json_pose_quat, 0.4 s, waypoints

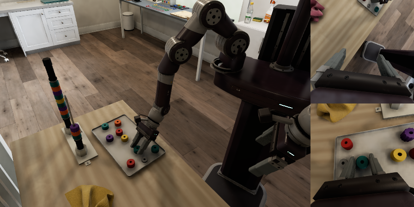R 416 -401 25, 66 -13 -74, -20 -98 -1, 43. L 420 60 327, -5 -40 -92, -98 -16 12, 94. Base. Camera 873 60 763, -63 -49 -60, -61 79 0
{"right": {"position": [0.416, -0.401, 0.025], "rotation": [0.033, 0.928, -0.093, 0.358], "gripper": 0.043}, "left": {"position": [0.420, 0.060, 0.327], "rotation": [0.172, 0.753, -0.625, 0.111], "gripper": 0.094}, "base": [0.000, 0.000, 0.000]}

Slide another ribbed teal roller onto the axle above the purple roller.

{"right": {"position": [0.416, -0.402, 0.033], "rotation": [0.035, 0.928, -0.095, 0.359], "gripper": 0.024}, "left": {"rotation": [0.172, 0.753, -0.625, 0.112]}}
